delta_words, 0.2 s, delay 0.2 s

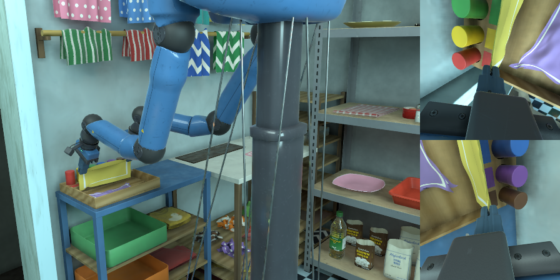R -353 484 1638, -34 88 32, -65 -47 60, 2. L -502 485 1478, -34 88 32, 65 47 -60, 2. Base. Camera 1323, 0 24 97, 100 1 0

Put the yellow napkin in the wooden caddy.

R right 7 down 18 near 6 close 2 L right 6 down 17 near 6 open 3 B500500500
